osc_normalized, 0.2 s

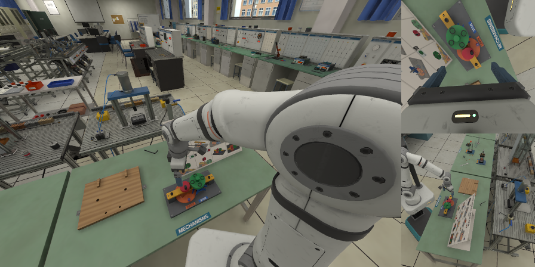R 326 283 219, 1 0 -100, -100 -9 -1, 110. Base. Camera 7 161 715, 75 10 -65, 13 -99 0

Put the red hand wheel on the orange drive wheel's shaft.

done
